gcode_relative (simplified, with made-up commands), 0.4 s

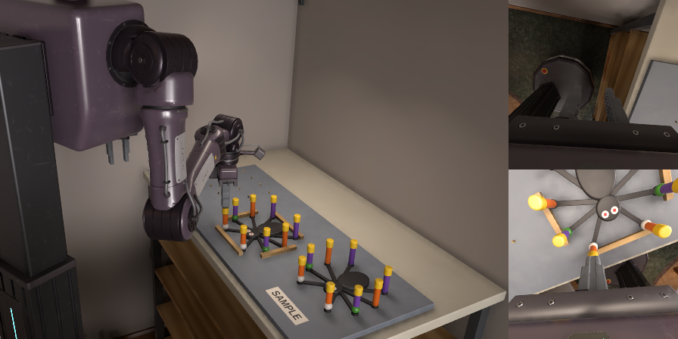R 372 -140 104, 0 0 -100, -71 -71 0, 0. L 333 240 137, 0 0 -100, 93 -36 0, 34. Base. Camera -590 -898 745, 75 52 -40, 59 -81 4

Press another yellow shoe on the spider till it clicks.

T1 G91 G1 X-2.0 Y0.0 Z-16.1 A0.0 B0.0 C0.0 S0.4
T2 G91 G1 X-0.2 Y0.0 Z0.1
